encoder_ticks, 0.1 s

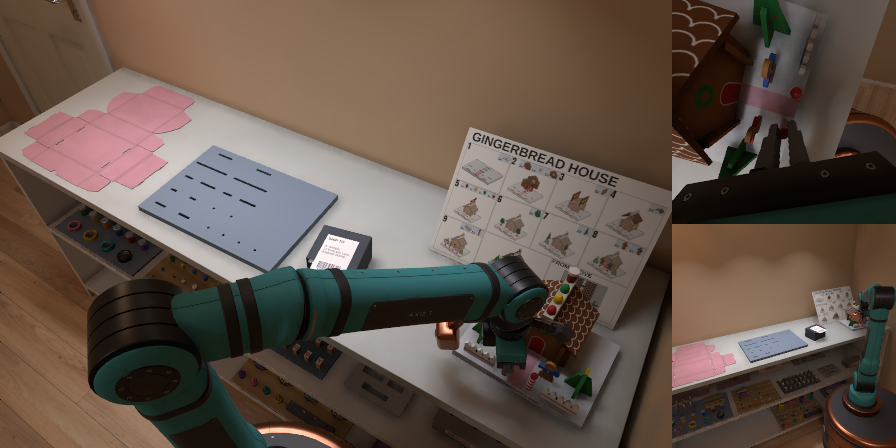R joints 56 -10 121 -5 62 -150, 324 -422 58, 1 -14 -99, -100 -10 1, 12. Camera -227 -277 959, 66 21 -72, 25 -97 -5
2688,1932,3425,1994,2754,342,12

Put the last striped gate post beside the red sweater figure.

2690,1933,3424,2001,2756,337,26
